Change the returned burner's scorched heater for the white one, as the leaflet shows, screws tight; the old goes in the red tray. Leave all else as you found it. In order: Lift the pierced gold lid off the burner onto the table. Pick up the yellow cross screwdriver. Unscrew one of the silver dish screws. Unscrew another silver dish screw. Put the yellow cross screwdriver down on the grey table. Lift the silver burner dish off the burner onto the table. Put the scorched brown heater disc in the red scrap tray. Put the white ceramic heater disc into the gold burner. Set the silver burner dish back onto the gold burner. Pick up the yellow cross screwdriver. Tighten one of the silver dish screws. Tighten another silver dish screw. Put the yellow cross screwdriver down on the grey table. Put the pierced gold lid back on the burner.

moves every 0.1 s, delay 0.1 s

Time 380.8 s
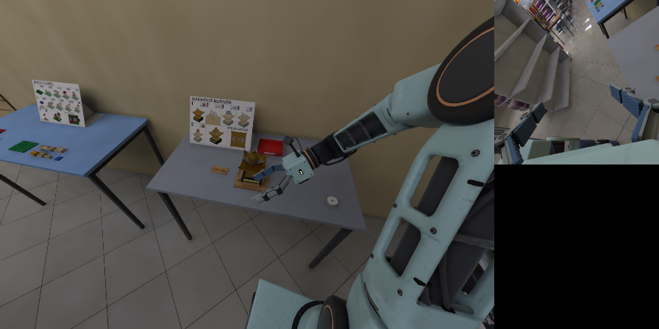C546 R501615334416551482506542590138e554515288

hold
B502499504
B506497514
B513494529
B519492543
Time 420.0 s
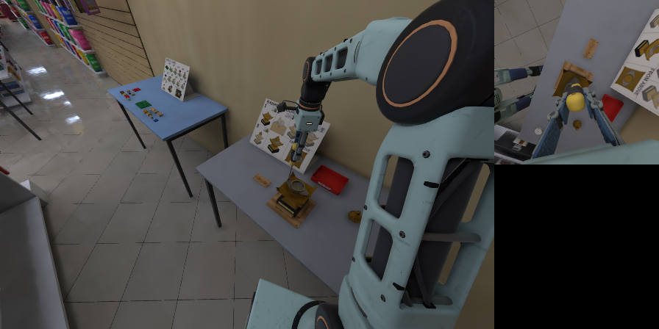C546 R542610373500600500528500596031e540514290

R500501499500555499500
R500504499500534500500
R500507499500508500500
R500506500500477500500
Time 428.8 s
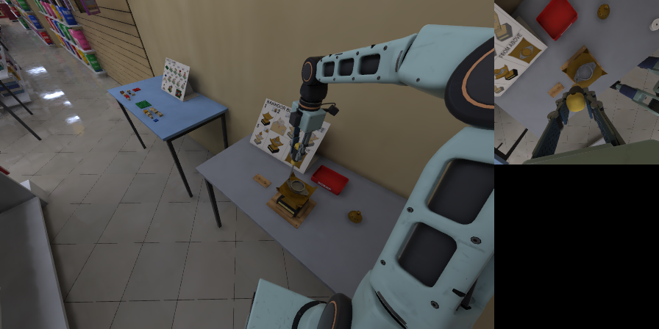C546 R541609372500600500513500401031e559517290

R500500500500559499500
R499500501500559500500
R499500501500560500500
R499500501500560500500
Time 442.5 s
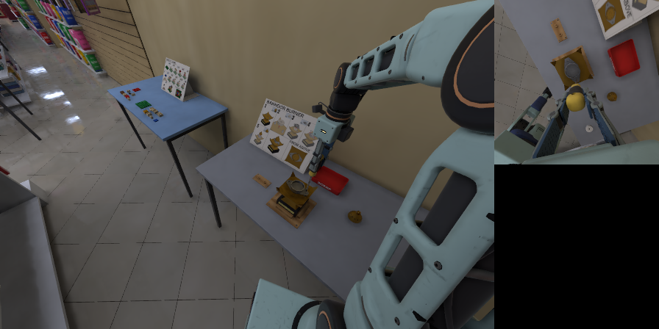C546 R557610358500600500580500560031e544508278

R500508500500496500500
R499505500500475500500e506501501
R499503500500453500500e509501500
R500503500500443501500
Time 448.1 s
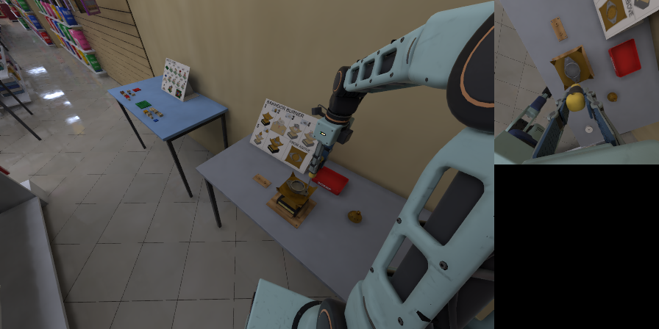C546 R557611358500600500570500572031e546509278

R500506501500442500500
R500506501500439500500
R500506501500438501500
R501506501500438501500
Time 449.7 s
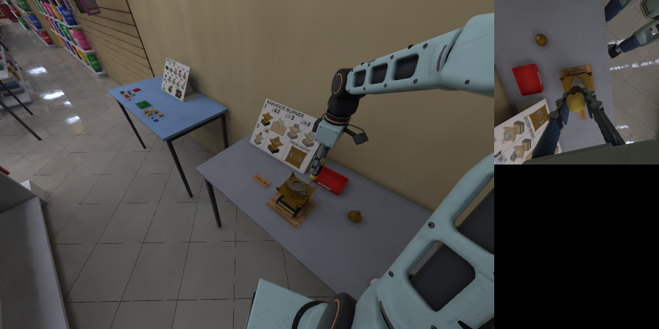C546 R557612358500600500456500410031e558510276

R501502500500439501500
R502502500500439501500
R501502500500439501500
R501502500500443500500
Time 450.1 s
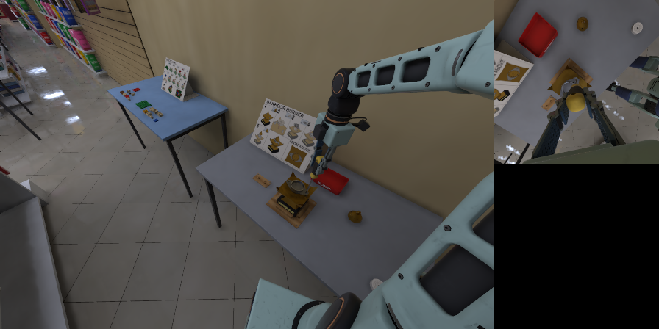C546 R558611358500600500552500415031e564512276

R501502500500463500500
hold
R500502500500497500500
hold
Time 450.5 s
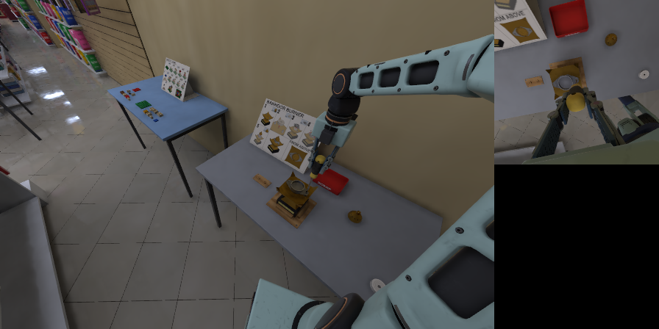C546 R558611357500600500577500436031e567513275

hold
R501498501500503500500
R501494501500510500500
R500493500500529500500
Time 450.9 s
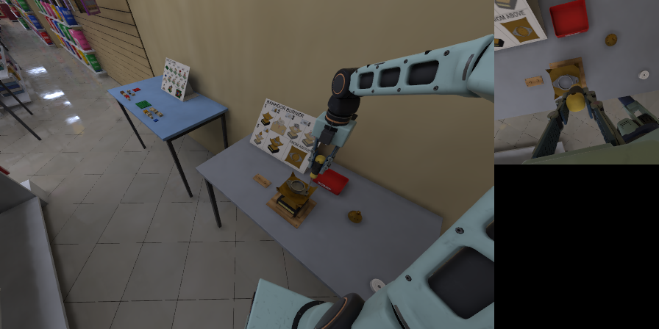C546 R558611357500600500574500433031e566512275

R499496499500548500500
R499498500500557499500
R499500500500559499500
R499500500500560500500
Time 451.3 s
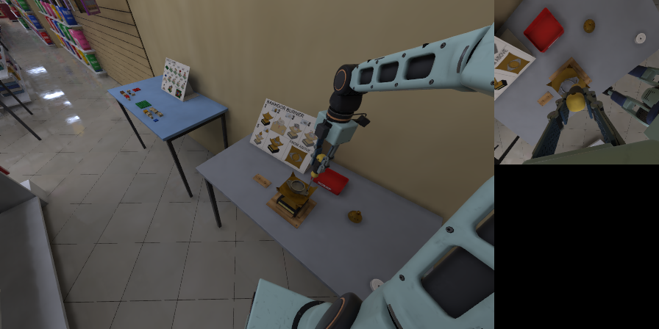C546 R558609357500600500513500401031e560510275

R499500500500559500500
R500500501500559499500
R500500501500559499500
R499500500500559500500
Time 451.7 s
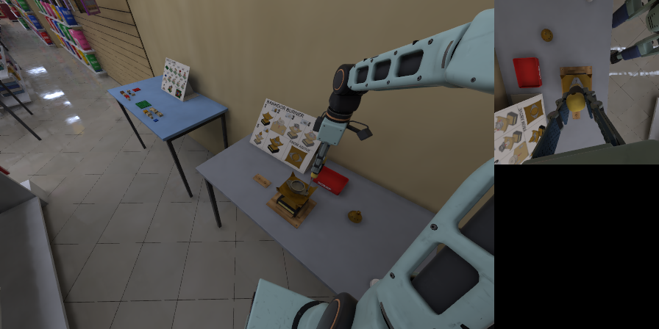C546 R557610358500600500432500427031e555509276

R500500500500560500500e495499501
R500500500500559500500
R500500501500559499500
R500500501500560499500
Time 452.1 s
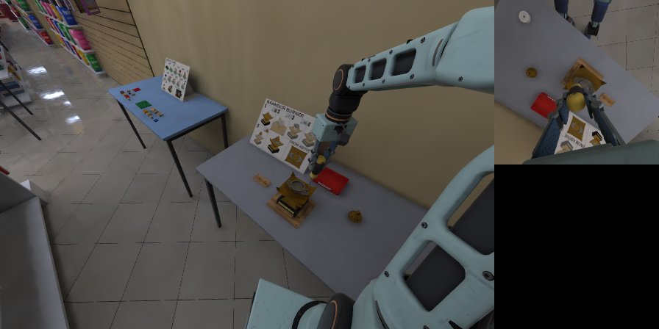C546 R557610358500600500400500507031e552509276

R500500500500560500500
R500500500500559500500
R500500500500560499500
R500500500500559499500
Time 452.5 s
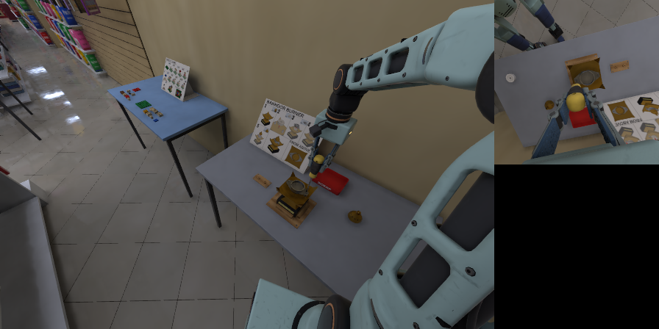C546 R557610358500600499443500582031e549509277

R500500500501559499500
R501500500501559500500
R500500500500559500500
R500500499500560500500
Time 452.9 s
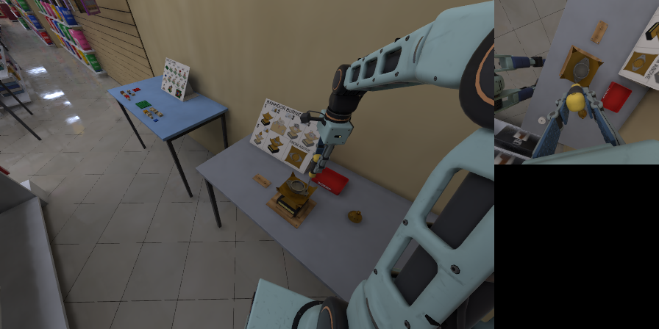C546 R557610358500600500538500593031e546508277

R500501499500555499500e498500500
R500504499500535499500
R501507500500509500500
R500506501500477500500
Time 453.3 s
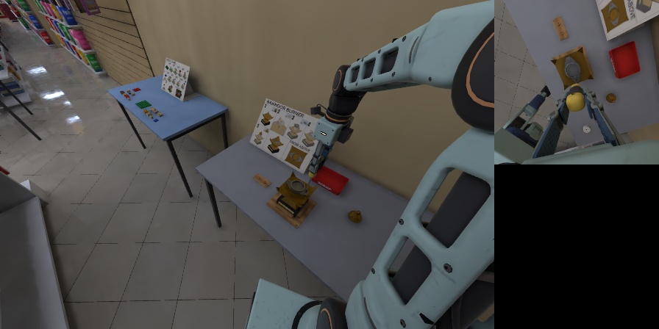C546 R557611358500600500579500561031e546508278

R499504500500452501500
R500503500500441501500
R500503501500440501500
R500503501499439501500
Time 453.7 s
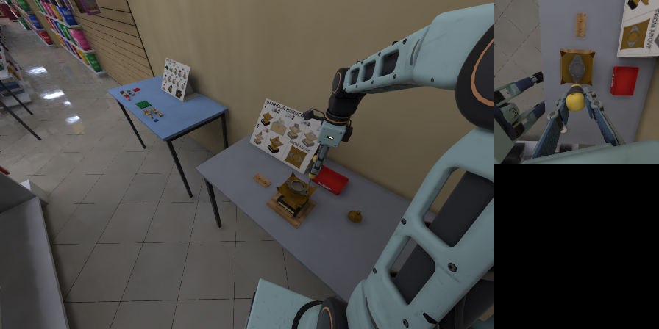C546 R558611358500600500512500599031e548509278

R499503501500439501500
R499503500500439501500
R499503500500439501500
R499503501500439501500
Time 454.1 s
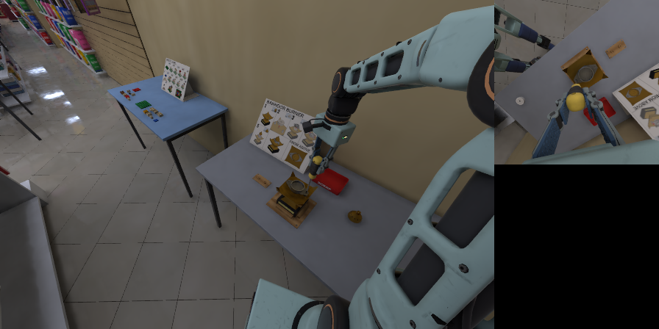C546 R557611358500600500438500579031e550509278

R499503500500439501500
R499503500500439501500e511501498
R500503500500439501500
R500503500500439501500
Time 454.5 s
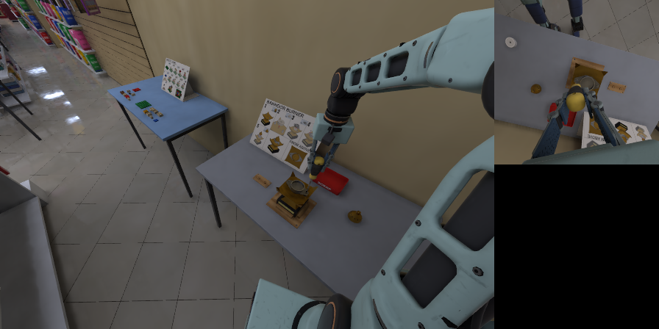C546 R557611358501600500400501501031e554509277

R500503500500439501500
R500503500500439501500
R500503500500438501500
R500503500500438501500
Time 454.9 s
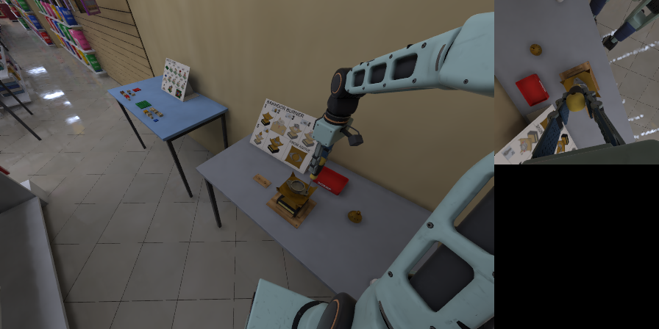C546 R558611358501600500437500423031e558510276

R500503500500439501500e516504499
R500502500500439501500
R501502500500439501500
R501502499500439501500
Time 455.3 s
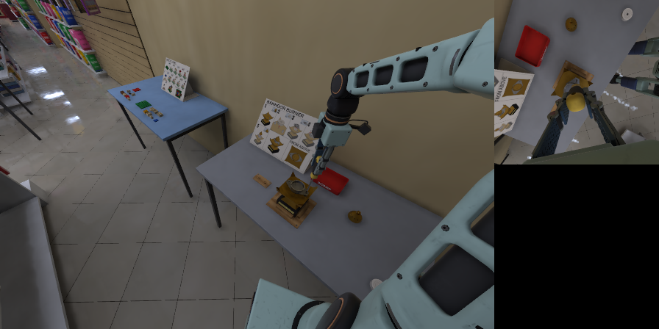C546 R558611358501600500532500405031e563511276

R501502500500443501500
R501502500500464501500
R500502500500486500500
hold
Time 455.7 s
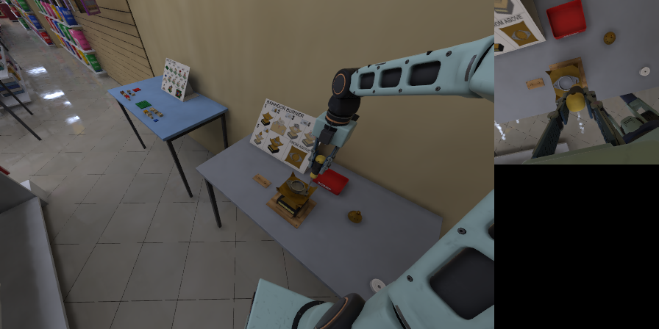C546 R558611357500600500576500435031e568513275

hold
R500498500499502501500
R501494500499509501500
R500493500500529500500
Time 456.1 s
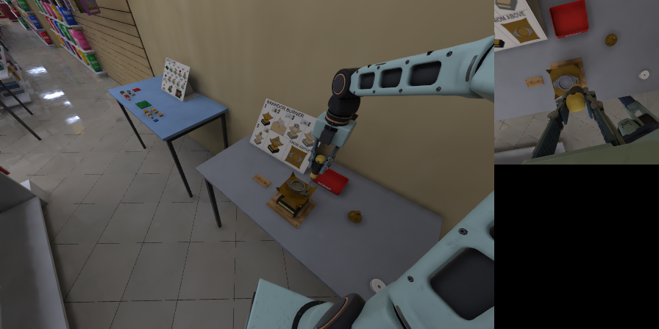C546 R558611357500600500575500433031e567513275

R500496501500548499500
R500499501500557499500
R500500500500559500500
R499499499500559500500
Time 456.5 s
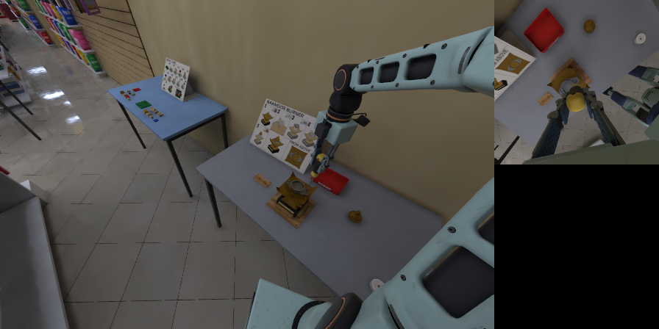C546 R558610358500600500513500401031e561510275

R499499500500559499500
R499500500500560499500e492498501
R499500500500559500500
R500500500500559500500
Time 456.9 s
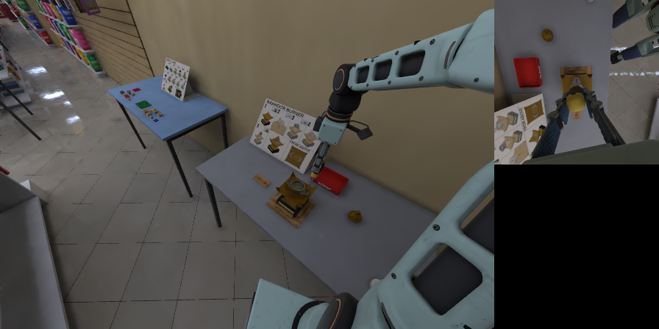C546 R557610357500600500432500427031e557509275

R500500501500560500500
R499500500500560499500
R500500500500559499500
R500500500500559500500
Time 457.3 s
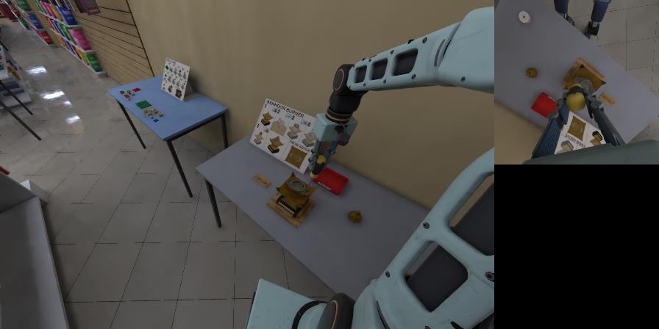C546 R557610358500600500402500519031e552509276

R500500500500558500500
R500500500500559499500
R499500500500560499500
R499500501501559500500
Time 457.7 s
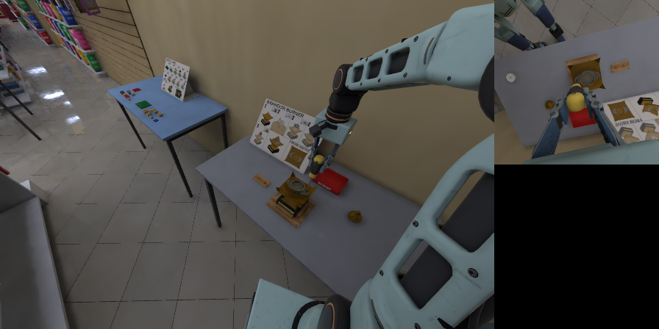C546 R557610358500600500443501582031e549509277

R500500501501559500500
R500500500500559500500
R500500500500559499500e498500501
R501500500500559499500
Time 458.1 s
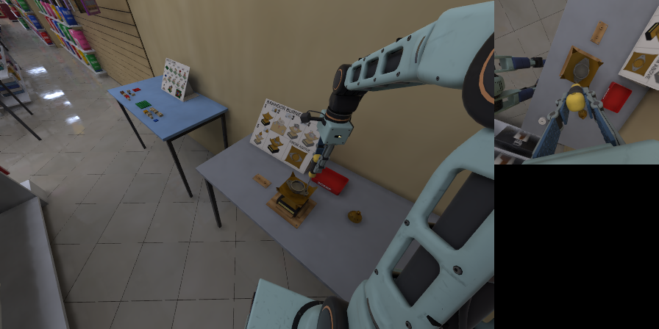C546 R557610358500600500538500593031e547508277

R501501499500555500500
R500504500500535500500
R499507500500509500500
R500506500500477500500
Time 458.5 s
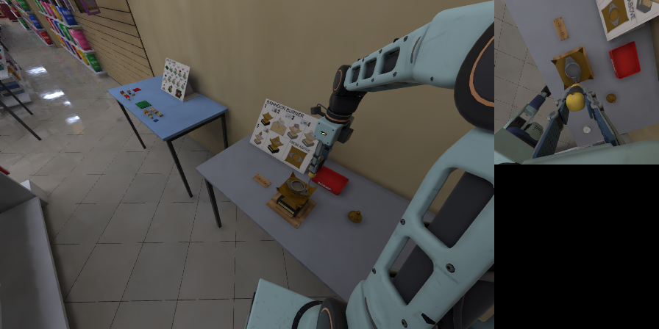C546 R557611358500600500579500561031e546509278

R500506500500452500500
R500506500500441500500
R500506500500439500500
R501506501500438501500
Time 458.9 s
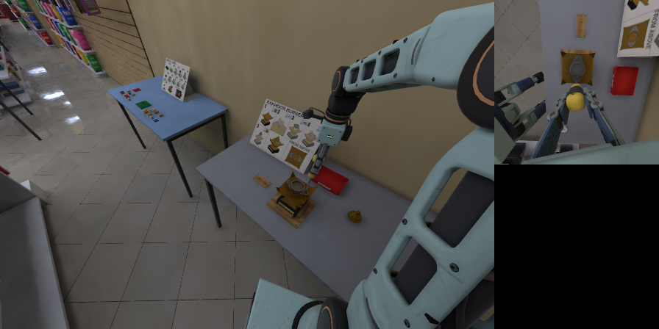C546 R557611358500600500512500599031e548509278

R501506501500439501500
R500506501500439501500
R500506501501439500500
R500506501501439501500
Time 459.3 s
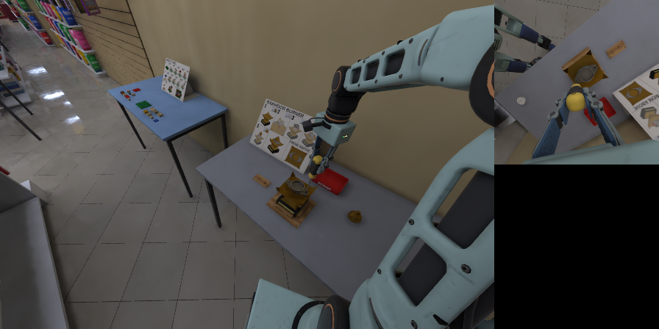C546 R557611358501600499431501572031e551509277

R500506501501438501500e511502498
R500506501500439501500
R500506500500438501500
R500506500500438502500
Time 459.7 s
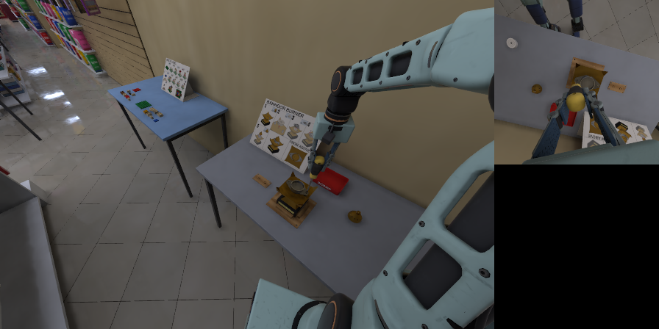C546 R558610358501600499400501501031e555509277

R500506500500439502500
R499506500500439501500
R499506500500438501500
R500506500500439501500e516504499
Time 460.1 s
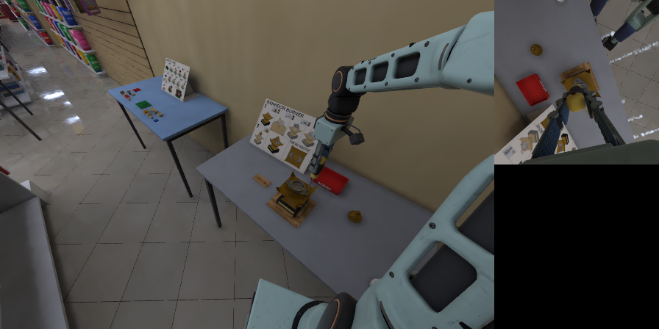C546 R558610358501600500446501416031e558510276

R500506500499439502500
R501506500499438502500
R501505499499438501500
R500505499500439501500
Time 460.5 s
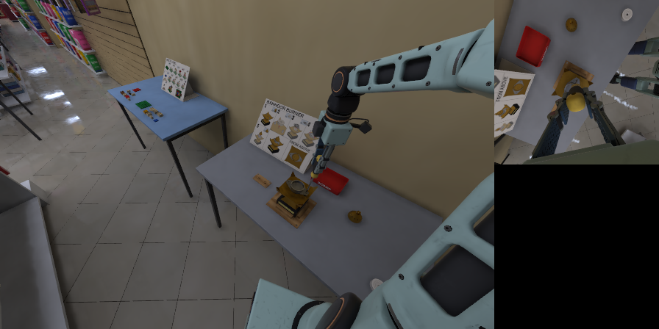C546 R558610358501600500532500405031e564512275

R501505500499443501500
R501505500499463501500
hold
R500505499500497500500
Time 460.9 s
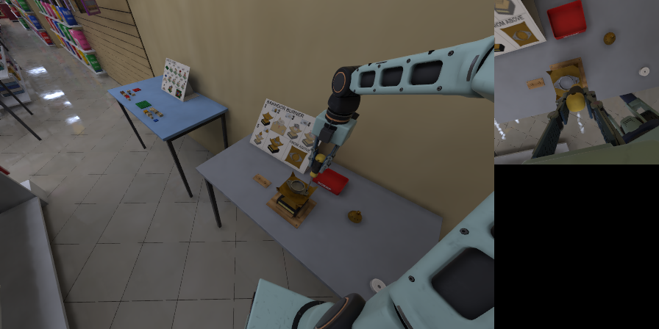C546 R558610358500600500576500435031e569513275

hold
hold
R501501500499502500500
R501496500499506500500
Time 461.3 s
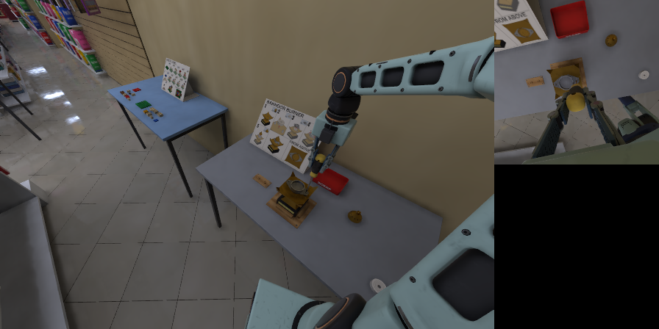C546 R558610358500600500576500435031e569513275

R500487500500514500500
R499480500500524500500
R498486501500537500500
R497495503500549500500
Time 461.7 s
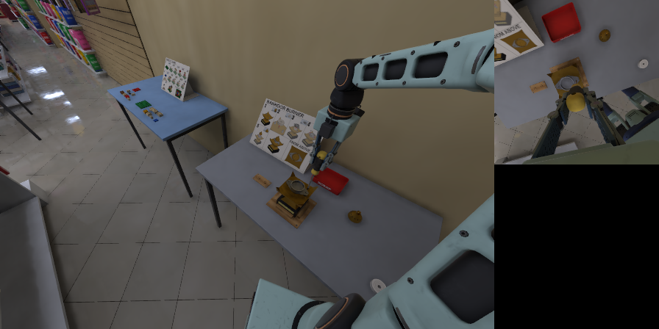C546 R558604358500600500547500412031e564511274

R496500503500556500500
R496500503500557499500
R496500504500557499500e492499504
R496500504500557500500
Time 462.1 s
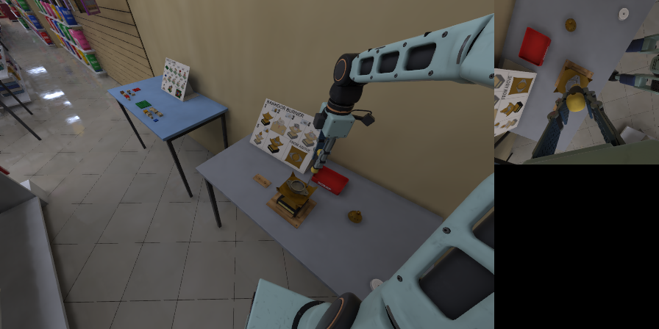C546 R556605359500600500466500406031e559510275

R497500503500558500500
R497499503500557500500
R496499504500557499500
R496500504500558499500
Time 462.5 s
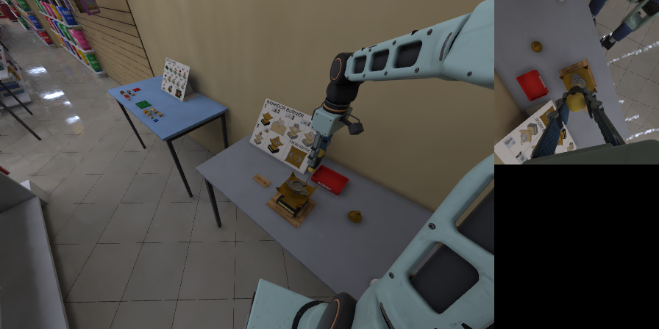C546 R555604361500600500411500455031e555510277

R496500503500557500500
R497500503501558500500
R497500503501558500500
R497500504500557500500
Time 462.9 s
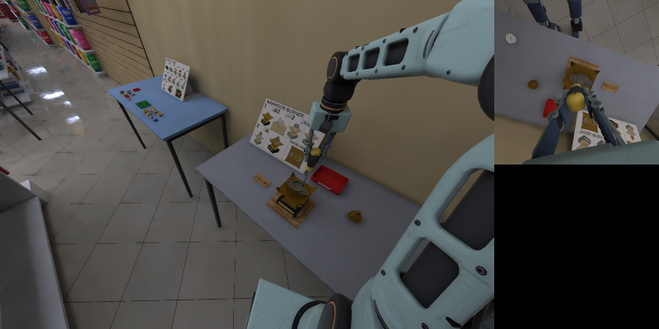C546 R553605362500600500412500548031e551509278

R496500504500557500500
R497500503500557499500e496501504
R497500503500557499500
R497500503500557500500
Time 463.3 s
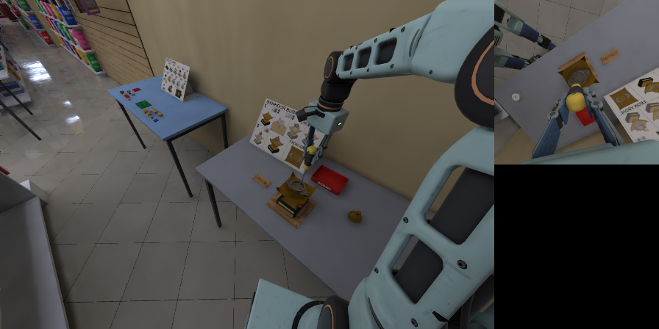C546 R552604364500600500469500595031e549510280

R496500503500558500500
R497500503500557499500
R497500503501556499500
R497500502501550500500
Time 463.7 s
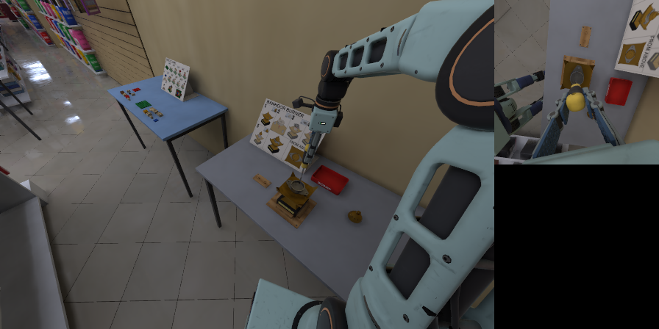C546 R550605365500600500551500586031e545510281

R498499501500532500500
hold
R500500500500502500500
hold
